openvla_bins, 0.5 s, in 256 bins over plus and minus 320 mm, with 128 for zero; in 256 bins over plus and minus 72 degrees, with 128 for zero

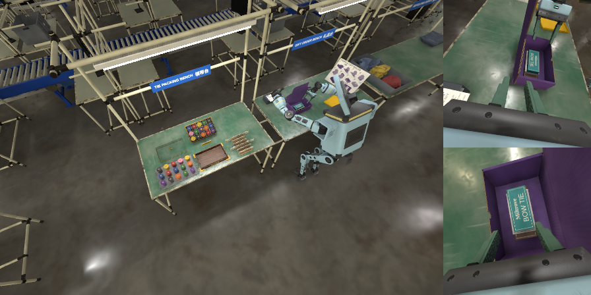R 1030 -580 2204, -40 67 63, -46 -74 49, 69. L 742 -587 2127, 72 4 69, 43 75 -49, 30. Base. Camera 2548, -4 -52 -85

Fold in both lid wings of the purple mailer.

162 105 128 118 118 132 160 128 128 128 128 128 127 69 128 128 128
